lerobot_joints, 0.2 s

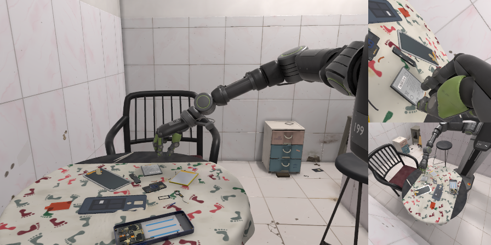R joints 130 85 24 88 -59 -18 -40, 521 -393 58, 22 -3 -98, 94 28 20, 12, tips 16 36 114, 26 64 113, 7 65 114, -12 46 64, -26 44 58. Torso joints 587. Camera 399 429 383, 6 -96 -26, -100 -6 -1
{"j1.pos": 130.4, "j2.pos": 85.4, "j3.pos": 23.9, "j4.pos": 88.1, "j5.pos": -58.8, "j6.pos": -18.1, "j7.pos": -40.3, "grip.pos": 14, "thumb_x.pos": 16.5, "thumb_y.pos": 36.3, "thumb_z.pos": 113.5, "index_x.pos": 26.0, "index_y.pos": 64.4, "index_z.pos": 113.1, "middle_x.pos": 6.5, "middle_y.pos": 64.6, "middle_z.pos": 114.4, "ring_x.pos": -11.9, "ring_y.pos": 46.3, "ring_z.pos": 63.8, "little_x.pos": -25.8, "little_y.pos": 43.5, "little_z.pos": 57.5, "t1.pos": 586.7}

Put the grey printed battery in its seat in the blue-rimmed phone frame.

{"j1.pos": 118.0, "j2.pos": 81.4, "j3.pos": 32.6, "j4.pos": 78.9, "j5.pos": -34.4, "j6.pos": -22.7, "j7.pos": -66.0, "grip.pos": 14, "thumb_x.pos": 16.5, "thumb_y.pos": 35.8, "thumb_z.pos": 113.7, "index_x.pos": 26.1, "index_y.pos": 64.7, "index_z.pos": 113.2, "middle_x.pos": 6.5, "middle_y.pos": 64.7, "middle_z.pos": 114.5, "ring_x.pos": -11.3, "ring_y.pos": 46.3, "ring_z.pos": 63.6, "little_x.pos": -25.8, "little_y.pos": 43.5, "little_z.pos": 58.5, "t1.pos": 586.7}
